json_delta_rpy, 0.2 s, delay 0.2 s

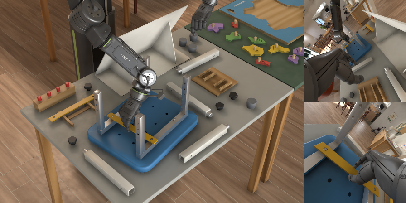R 525 -304 68, -1 -1 -100, 15 -99 1, 12, tips 13 22 104, 13 53 105, 6 38 53, -9 35 47, -18 35 43. L 414 158 241, 1 0 -100, -15 99 0, 23, tips 13 -15 105, 13 -64 105, 5 -36 62, -8 -34 55, -18 -33 50. Base. Camera 1412 -1036 1203, -55 52 -66, 68 73 1

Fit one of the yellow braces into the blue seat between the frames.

{"right": {"position": {"x": 0.0, "y": -0.2, "z": -2.3}, "grip": 0.00}, "left": {"grip": 0.29}}
